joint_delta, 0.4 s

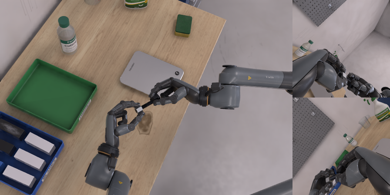R joints 67 43 -56 107 -126 27 -59, 493 192 256, -15 98 -13, 97 12 -21, 7, tips 17 37 123, 25 61 124, 6 60 124, -14 43 57. L joints 19 123 -54 137 80 53 90, 477 258 254, 22 -98 2, -95 -22 -21, 12, tips 16 -32 123, 25 -60 124, 6 -62 125, -14 -43 56. Torso joints 656. Camera 88 456 1223, 39 -22 -89, -35 -93 8

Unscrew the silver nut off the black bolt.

R361445578532245414443493t503523491i500486495m499491496r500500500 L513600512537484391764488t502484495i500506498m500509496r500501501
